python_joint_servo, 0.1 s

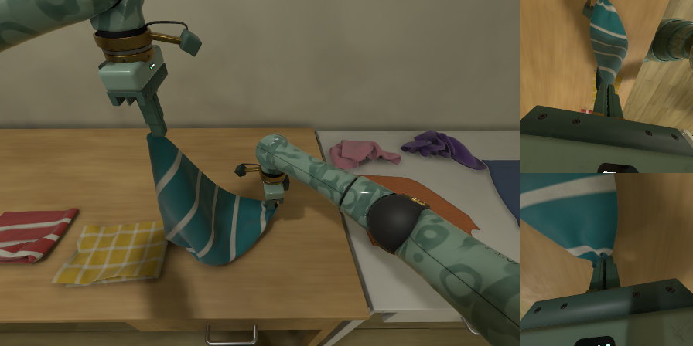R joints 65 1 -67 51 86 -104 -17, 552 -33 859, 1 0 -100, 100 9 1, 3. L joints 109 37 -84 94 149 -130 17, 480 180 1178, 0 0 -100, -100 -1 0, 1. Torso joints 368. Base. Head 0 45. Camera 137 -1 1407, 71 0 -71, 0 -100 0
right.servo_j([1.143, 0.012, -1.167, 0.888, 1.494, -1.822, -0.301])
right.gripper.move(0.003)
left.servo_j([1.903, 0.647, -1.460, 1.648, 2.604, -2.267, 0.295])
left.gripper.move(0.001)
torso.move(0.368)
base.move(0.000, 0.000, 0.000)
head.move(0.000, 0.784)

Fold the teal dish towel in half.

right.servo_j([1.186, 0.094, -1.163, 1.021, 1.615, -1.945, -0.192])
left.servo_j([1.893, 0.639, -1.456, 1.609, 2.593, -2.276, 0.269])
left.gripper.move(0.002)
torso.move(0.370)
head.move(-0.001, 0.785)
